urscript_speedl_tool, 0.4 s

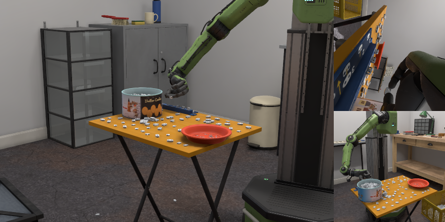R 17 377 1769, -58 32 -75, 74 -18 -65, 3, tips 18 33 107, 18 59 108, 7 44 67, -10 42 59. Base. Camera 444, 0 24 97, 100 -1 0

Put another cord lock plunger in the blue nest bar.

speedl(in_tool([0.014, -0.027, -0.050, 0.02, -0.37, -0.26]), a=5)
rq_move(255)
set_thumb([0.000, 0.000, 0.000])
set_index([0.000, 0.000, 0.000])
set_middle([0.000, 0.000, 0.000])
set_ring([0.000, 0.000, 0.000])
set_base([0.000, 0.000, 0.000])
